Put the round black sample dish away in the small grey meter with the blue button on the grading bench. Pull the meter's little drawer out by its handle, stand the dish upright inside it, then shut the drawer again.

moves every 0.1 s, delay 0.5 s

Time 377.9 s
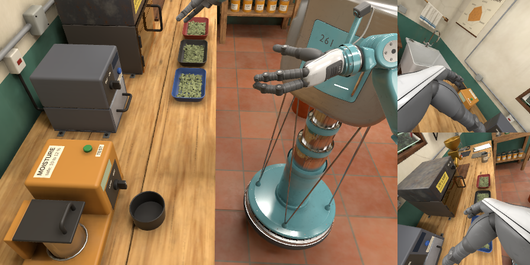C547 R486602475422560481509539591096t515488623i521606624m504606625e515531519 L535583381412517545545492589096t515512623i521394624m504394625e631626356

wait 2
R498500501498502501500
R495499502495504503500
R492499503492507505500
R489498504488509507500
R487498505485512510500
R485498507482515511500
R483499509479517512500e498520520
R481500511475519514500
R480501513473522515500
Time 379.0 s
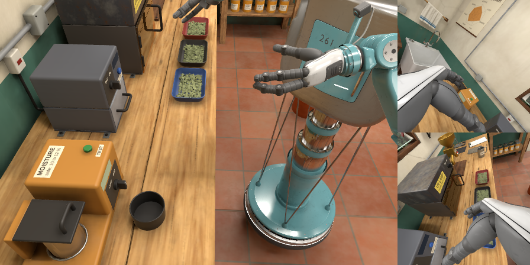C547 R483601476418554482513548587096t515488623i521606624m504606625e515532521 L535583381412517545545492589096t515512623i521394624m504394625e631626356

R481503515470524516500
R482506515468526516500
R483510516466527516500e501533520
R483513516464528516500e502536519
R485516514462529516500e502541516
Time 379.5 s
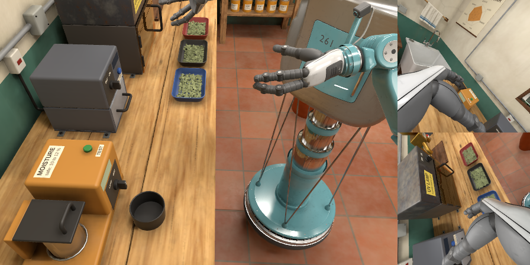C547 R474600481405529494521580556096t515488623i521606624m504606625e515541530 L535583381412517545545492589096t515512623i521394624m504394625e631627356

R488520512460530516500e503544513
R490523508459530516500e505546512
R491526504458529515500e505547507
R493528499458528515500e506548504
R495529494458527514500e506547499
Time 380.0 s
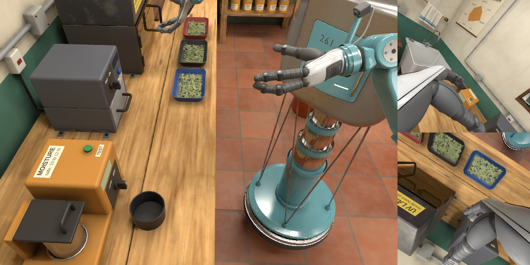C547 R464605491407508536502599483096t515488623i521606624m504606625e515562543 L535583381412517545545492589096t515512623i521394624m504394625e631626356

R496528488458526514500e506547495
R497528484458524513500e508546492
R498525479458523512500e509544489
R500523476459521511500e509541485
R501520472461519511500e508539483
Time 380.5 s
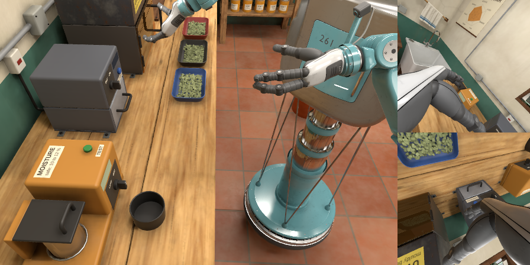C547 R461617494429524566460563434096t515488623i521606624m504606625e517582546 L535583381412517545545492589096t515512623i521394624m504394625e631627356

R502517470463517511500e508536481
R502513469465515510500e509532480
R503509469467513509500e509528480
R504506470469511508500e508525479
R504504471471510507500e507522480
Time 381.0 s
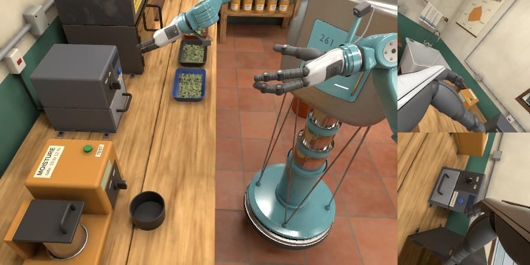C547 R460632484448561560423497436096t515488623i521606624m504606625e521606541 L535583381412517545544492589096t515512623i521394624m504394625e631626356

R504501474475509506500e507518481
R505500477478507505500e506515483
R504499480482505505500e505512486
R503499484485504504500e504510489
R502498488489503503500e503506492
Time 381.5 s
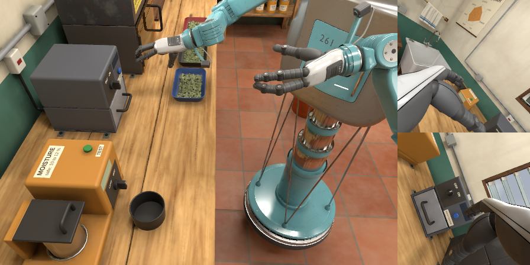C547 R462639466448581529415455473096t515488623i521606624m504606625e525623530 L535583381412517545544492589096t515512623i521394624m504394625e631627356

R502499493493502502500
R501499497
R501500499499500500500
hold
R500500500
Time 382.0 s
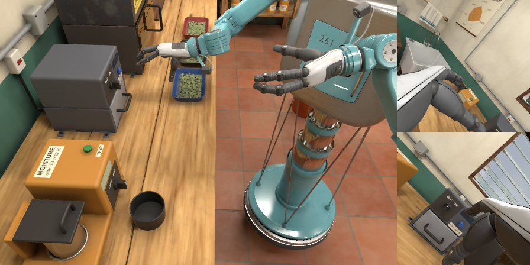C547 R464638455444582506418443501096t515488623i521606624m504606625e528631522 L535583381412517545544492589096t515512623i521394624m504394625e631627356

hold
L500501500
R500506500e514519491 L500506500e493519518
R500514499e529541481 L499514500e485539535
R500523500e537551474 L499522500e481547543
R499524501501500500500e538549472 L499524499e483544542
R500523501e537544469 L500522499e483538540
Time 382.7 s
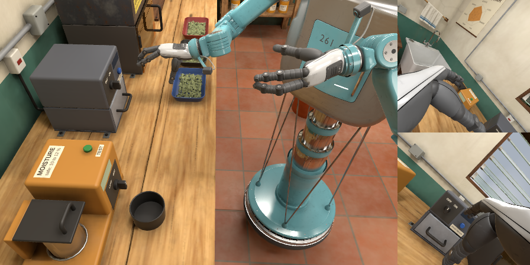C547 R464638453443582503418443504096t515488623i521606624m504606625e529632520 L535583381412517545544492589096t515512623i521394624m504394625e631626356

R501517501e533539466 L501516500e480531536
Re530526466 L501508501e482518532
Re520511477 L500501501e489507521
R500499500
hold
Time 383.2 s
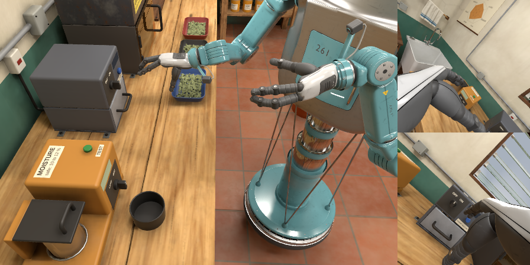C547 R464647453443582503418443503096t515488623i521606624m504606625e543650511 L535592381413517545545492589096t515512623i521394624m504394625e625644372

hold
hold
R496502500t500504501i500496501m500496500
R492504501t500510501i500490501m500490500e492498506
R490505501t500511501i500488501m500488500e491498507
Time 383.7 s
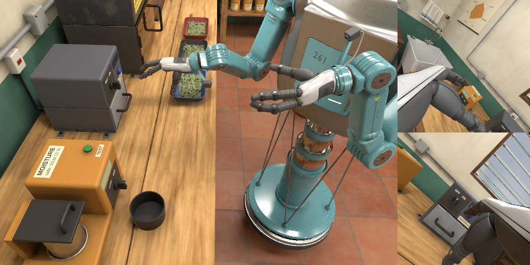C547 R464650453443582503418443504096t515488623i521606624m504606625e555662498 L536595381412517545544492589096t515512623i521394624m504394625e618652385

R490505500t500513500i500488500m500488500e494498504
R491505500499500500500t500512500i500489500m500488500e496499501
R491505500t500512500i500489500m500488500
R490505501t500513500i500489500m500488500
R490504501t500512500i500489500m500488500
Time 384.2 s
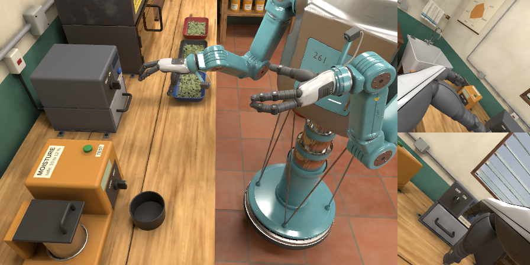C547 R462652453443582503418443503085t515497624i521596626m504598625e553661499 L535595381412517545544492589096t515512623i521394624m504394625e618652385

R491505500t500510500i500488500m500488500
R491505500t500509500i500488500m500488500
R490505500t500509500i500494500m500495500
R490504501t500503500i500495500m500495500
R491505501t500503500m500497500
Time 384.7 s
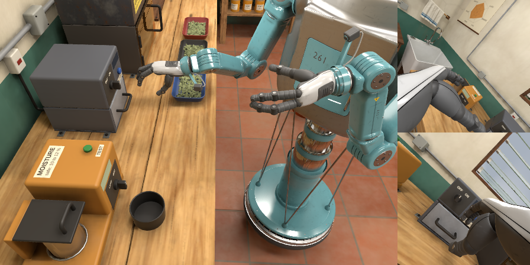C547 R456654453443582502418443504049t515515624i521579626m504579625e550660499 L535595381412517545544492589096t515512623i521394624m504394625e618652385

R491505500t500502499i500496499m500498499
R490505500t501512498i500492498m500496499
R491504500t500501500i500499500m500499500
R495503501t500506499i500496499m500497500
R498501500t499496501i500504501m500501501
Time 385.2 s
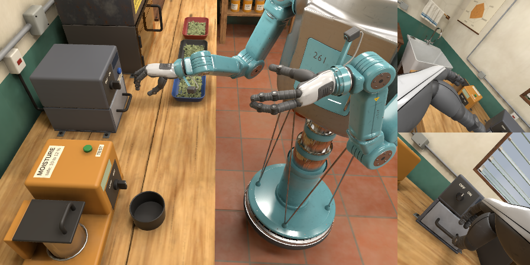C547 R451657454443582502418443504028t515524625i521567626m504568625e548660499 L535595381412517545544492589096t515512623i521394624m504394625e618652385

hold
hold
Rm500501500
R497504500
R490511500
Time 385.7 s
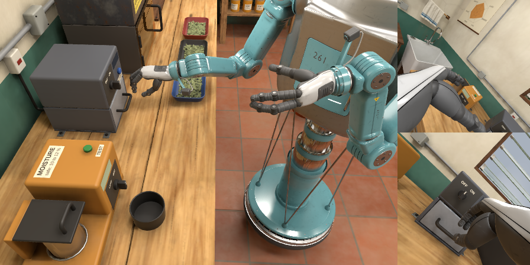C547 R448659454443582502418443504017t515531624i521562625m504565625e546659499 L535595381412517545544492589096t515512623i521394624m504394625e618652385

R484517500
R481520500
R483518499
R487515500
R490513500
R492513501
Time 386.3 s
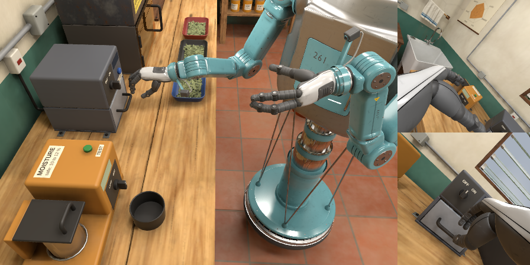C547 R446661453443582502418443504023t515527624i521566625m504566625e545659498 L535595381412517545544492589096t515512623i521394624m504394625e618652385

R494510500
hold
hold
hold
Rt500506500i500495500m500495500
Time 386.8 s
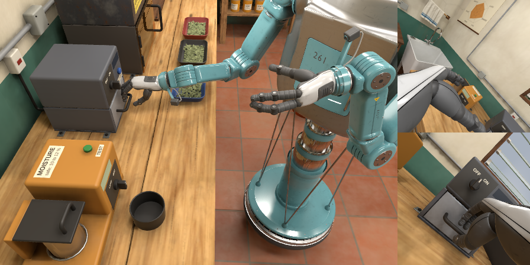C547 R438670453443582502418443504023t515527624i521566625m504566625e542658496 L535595381412517545544492589096t515512623i521394624m504394625e618652385

hold
Ri500495500m500495500
Rt500505500i500494500m500494500
Rt500504500i500495500m500495500
Rt500504500i500494500m500494500
Rt500505500i500497500m500494500
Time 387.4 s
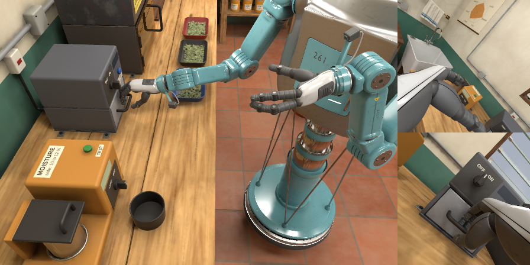C547 R437672453443582502418443504019t515530624i521564626m504564626e542658496 L535595381412517545544492589096t515512623i521394624m504394625e618652385

Rt500505500i500499499m500499499
Rt500505500i500500499m500501499
Rt501506498i500493498m500496498
Rt502518492i499484494m500490496
Rt504530483i498476489m501485493
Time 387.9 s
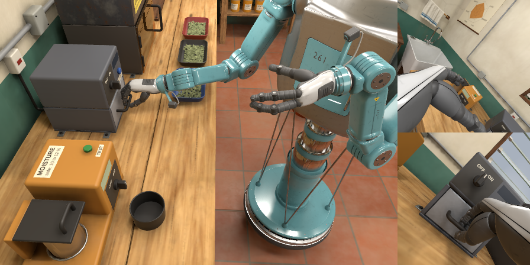C547 R437672453443582502418443504004t515537625i521557626m504556626e542658496 L535595381412517545544492589096t515512623i521394624m504394625e618652385

R505499500t505533481i497474487m501485493
R514497499t504530482m501488494e509503506
R526496499t504528484e517505508
R536495498t504528484i497475487e525508509
R543495497e530508510
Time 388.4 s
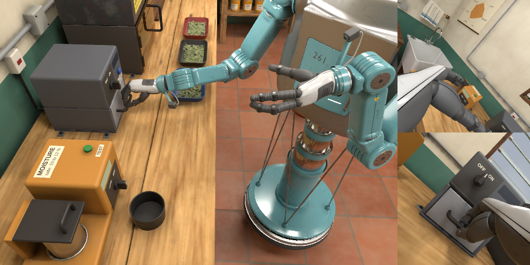C547 R436673453443582503418443504000t516544623i522554625m504553625e542658496 L535595381412517545544492589096t515512623i521394624m504394625e618653385

R549495497e528506518
R552495497e529504519
R550495497e524502520
R543495497e519500517
R533495498e516500512
